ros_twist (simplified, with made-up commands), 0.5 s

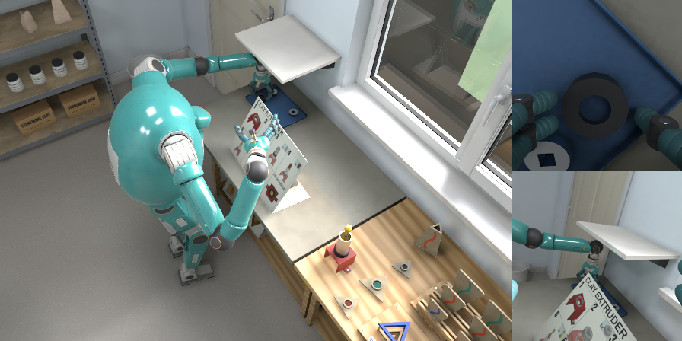R 306 -238 445, 37 93 -7, 89 -34 29, 126, tips 0 -75 146, 12 74 147, -12 74 147. L 566 324 35, 1 1 -100, -76 65 0, 62, tips 0 40 146, 12 -39 147, -12 -39 147. Base. Camera -163 -1346 1665, 24 58 -78, 93 -38 1

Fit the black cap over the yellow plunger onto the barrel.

right_twist: {linear: {x: 0.000, y: 0.000, z: 0.000}, angular: {x: 0.00, y: 0.00, z: 0.00}}
right_gripper: {position: 0.126}
right_thumb: {thumb_x: 0.000, thumb_y: 0.000, thumb_z: 0.000}
right_index: {index_x: 0.000, index_y: 0.000, index_z: 0.000}
right_middle: {middle_x: 0.000, middle_y: 0.000, middle_z: 0.000}
left_twist: {linear: {x: 0.000, y: 0.000, z: -0.022}, angular: {x: 0.00, y: 0.00, z: 0.01}}
left_gripper: {position: 0.056}
left_thumb: {thumb_x: 0.000, thumb_y: -0.004, thumb_z: 0.000}
left_index: {index_x: 0.000, index_y: 0.004, index_z: 0.000}
left_middle: {middle_x: 0.000, middle_y: 0.004, middle_z: 0.000}
cmd_vel: {linear: {x: 0.000, y: 0.000}, angular: {z: 0.000}}
